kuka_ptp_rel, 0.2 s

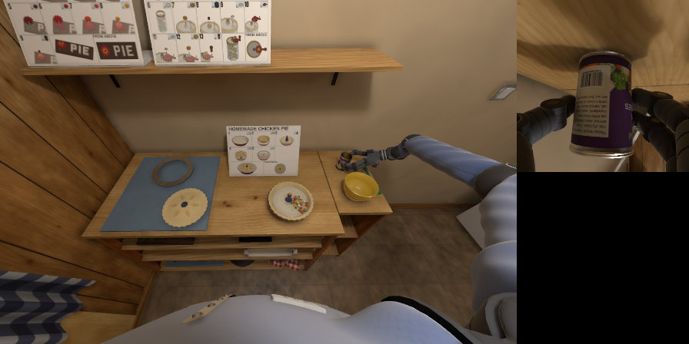R joints 64 53 -87 46 -45 55 -65, 901 -546 61, 30 79 -54, -94 35 0, 60, tips 0 -42 176, 15 41 178, -15 41 178. Torso joints 863. Base. Head 0 49. Camera 135 -10 836, 66 0 -75, 0 -100 -1

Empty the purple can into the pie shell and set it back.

GRIP(62.6)
SET_thumb({thumb_x 0.0, thumb_y -9.2, thumb_z 1.0})
SET_index({index_x 0.0, index_y 8.3, index_z 1.1})
SET_middle({middle_x 0.0, middle_y 8.3, middle_z 1.2})
